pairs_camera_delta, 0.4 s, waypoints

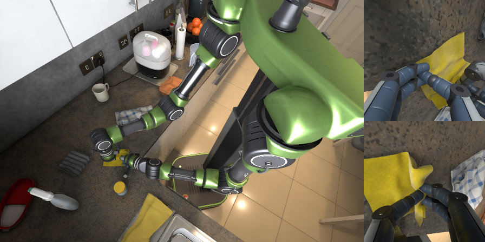R -359 153 987, -9 2 100, 1 -100 3, 0, tips 0 -9 144, 12 2 146, -12 1 146. L -310 222 992, -59 20 78, -69 -64 -35, 0, tips 0 -1 142, 12 0 144, -12 1 144. Base. Camera 1903, 9 -54 -84

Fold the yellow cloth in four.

R: position x=-1 y=+10 z=-3 rotation rx=+3.8 ry=-0.1 rz=+0.5 thumb thumb_x=+0 thumb_y=+26 thumb_z=-16 index index_x=+0 index_y=-21 index_z=-12 middle middle_x=+0 middle_y=-20 middle_z=-12 | L: position x=+0 y=+1 z=+2 rotation rx=+0.0 ry=+0.1 rz=+0.0 thumb thumb_x=+0 thumb_y=-20 thumb_z=-14 index index_x=+0 index_y=+15 index_z=-9 middle middle_x=+0 middle_y=+17 middle_z=-10 | base forward=+0 left=+0 turn_left=+0.0
